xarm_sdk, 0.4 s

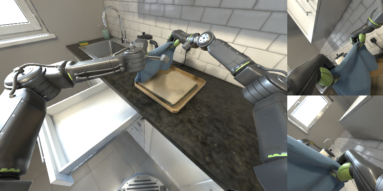R 756 -192 1126, 57 36 -74, 62 40 68, 2, tips 18 37 125, 22 54 127, 4 52 128, -12 47 122, -27 49 109. L 626 -34 1125, 67 -8 -74, -73 9 -67, 1, tips 16 -35 125, 21 -53 126, 2 -49 127, -13 -47 122, -28 -49 109. Base. Head -3 45. Camera 106 -6 1353, 70 -4 -71, -5 -100 0
right.set_servo_cartesian([756.5, -192.2, 1126.1, 137.5, 0.4, 122.7])
right.set_gripper_position(14)
right.move_thumb(17.8, 36.7, 125.1)
right.move_index(21.7, 54.4, 126.7)
right.move_middle(3.9, 52.1, 127.8)
right.move_ring(-12.5, 47.3, 122.1)
right.move_little(-27.2, 49.0, 109.5)
left.set_servo_cartesian([626.3, -34.4, 1125.3, -137.6, 0.0, -97.2])
left.set_gripper_position(10)
left.move_thumb(15.8, -35.0, 124.9)
left.move_index(21.1, -53.3, 126.5)
left.move_middle(1.6, -48.9, 126.9)
left.move_ring(-12.9, -47.1, 122.1)
left.move_little(-28.0, -49.2, 109.3)
base.move(0.0, 0.0, 0.0)
head.move(-3.0, 44.9)

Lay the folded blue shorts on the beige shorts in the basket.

right.set_servo_cartesian([736.8, -211.4, 1104.3, 137.4, 0.3, 124.5])
right.set_gripper_position(0)
right.move_thumb(19.6, 74.3, 105.6)
right.move_index(18.8, 30.7, 116.5)
right.move_middle(5.0, 37.4, 119.8)
right.move_ring(-12.3, 47.6, 121.8)
right.move_little(-27.1, 49.4, 109.4)
left.set_servo_cartesian([604.1, -56.1, 1103.0, -137.8, 0.0, -97.1])
left.set_gripper_position(0)
left.move_thumb(19.3, -72.8, 105.8)
left.move_index(18.3, -29.4, 115.5)
left.move_middle(5.5, -36.5, 120.0)
left.move_ring(-12.8, -47.0, 122.1)
left.move_little(-27.7, -49.4, 109.3)
base.move(-0.2, -0.1, 0.0)
